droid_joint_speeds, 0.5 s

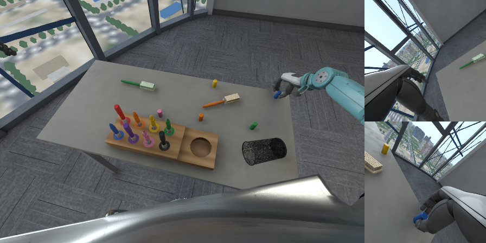R joints 36 55 -36 55 80 -34 -23, 536 -538 37, 5 0 -100, 100 3 5, 25, tips 15 26 125, 21 67 126, 4 67 125. L joints 44 56 -12 97 60 -76 4, 560 410 308, 14 -3 -99, -98 17 -14, 96, tips 15 12 123, 21 -106 124, 4 -106 125. Torso joints 327. Base. Head -10 60. Camera 127 -12 616, 50 -9 -86, -18 -98 0

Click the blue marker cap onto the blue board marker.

[0.00, -0.01, 0.00, -0.02, 0.01, 0.01, -0.02, 0.84, 0.001, 0.009, -0.001, 0.000, -0.007, 0.000, 0.000, -0.007, 0.000, 0.00, 0.00, 0.00, 0.00, 0.00, 0.00, 0.00, 0.00, 0.000, 0.000, 0.000, 0.000, 0.000, 0.000, 0.000, 0.000, 0.000, 0.000, 0.000, 0.000, 0.000, 0.00, 0.00]
